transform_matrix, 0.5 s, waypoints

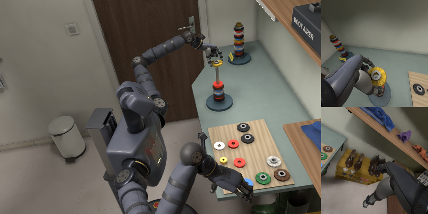R 460 -280 387, 0 0 -100, 100 0 0, 96, tips 15 -12 123, 21 106 124, 4 106 125, -13 107 122, -28 104 102. L 340 649 313, 35 -34 -87, -66 -75 3, 45, tips 14 -5 125, 15 -86 126, 6 -45 63, -10 -43 56, -22 -42 51. Camera 511 -873 1256, -28 73 -62, 96 21 -18
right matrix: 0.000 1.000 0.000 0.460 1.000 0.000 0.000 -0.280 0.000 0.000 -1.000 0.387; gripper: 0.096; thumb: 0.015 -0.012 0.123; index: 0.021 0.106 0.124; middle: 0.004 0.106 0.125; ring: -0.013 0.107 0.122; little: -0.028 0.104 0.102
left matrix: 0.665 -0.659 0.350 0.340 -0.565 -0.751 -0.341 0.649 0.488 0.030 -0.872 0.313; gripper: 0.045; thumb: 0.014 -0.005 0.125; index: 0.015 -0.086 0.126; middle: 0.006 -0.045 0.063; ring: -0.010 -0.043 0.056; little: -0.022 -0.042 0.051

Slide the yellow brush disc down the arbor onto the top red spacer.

left matrix: 0.670 -0.653 0.354 0.340 -0.559 -0.757 -0.338 0.648 0.489 0.029 -0.872 0.228; gripper: 0.030; thumb: 0.015 -0.018 0.125; index: 0.015 -0.073 0.125; middle: 0.006 -0.045 0.062; ring: -0.010 -0.042 0.056
